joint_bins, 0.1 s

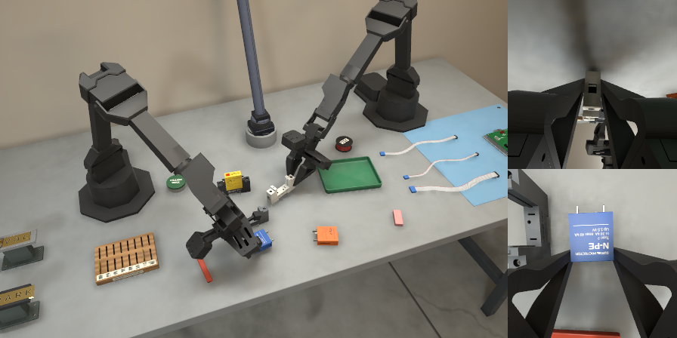R joints 31 21 104 25 51 99, 393 -189 25, -8 34 -94, 99 13 -4, 44. L joints 68 21 108 6 17 -6, 244 -6 32, 18 -54 -82, 94 35 -2, 17. Camera 957 -367 818, -69 24 -68, 37 93 -4

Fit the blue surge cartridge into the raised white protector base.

130 118 128 125 137 128 131 124 124 119 148 150 111 27
